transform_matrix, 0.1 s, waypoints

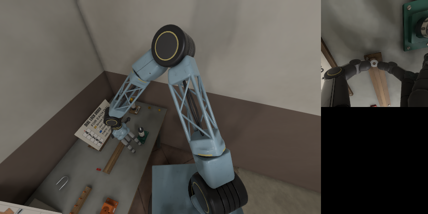R 407 444 17, 0 0 -100, -59 -81 0, 14, tips 0 -21 158, 30 125 156, 0 17 160, -30 122 160. Base. Camera 17 200 820, 64 -3 -76, -4 -100 0
matrix: 0.805 -0.593 0.002 0.407 -0.593 -0.805 0.000 0.444 0.002 -0.001 -1.000 0.017; gripper: 0.014; thumb: 0.000 -0.021 0.158; index: 0.030 0.125 0.156; middle: 0.000 0.017 0.160; ring: -0.030 0.122 0.160
base: 0.000 0.000 0.000

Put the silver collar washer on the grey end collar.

matrix: 0.804 -0.594 -0.005 0.407 -0.594 -0.804 0.002 0.444 -0.005 0.002 -1.000 0.017; gripper: 0.012; thumb: 0.000 -0.020 0.156; index: 0.030 0.121 0.160; middle: 0.000 0.013 0.158; ring: -0.030 0.122 0.159
